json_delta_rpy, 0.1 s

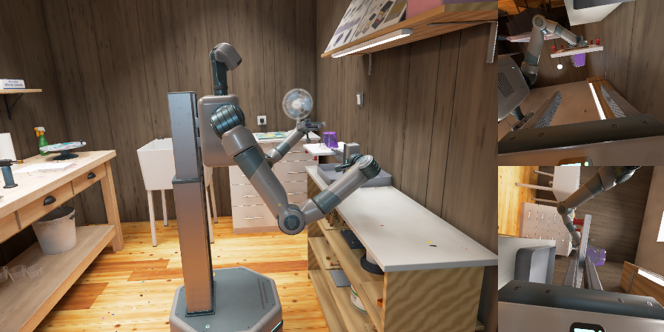R 537 -87 1001, -12 99 2, 0 -2 100, 12. L 546 266 1080, -3 -98 19, 100 -3 0, 100. Base. Camera 63 -1391 1303, 7 97 -25, 100 -8 -5

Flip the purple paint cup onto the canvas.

{"right": {"grip": 0.06}}
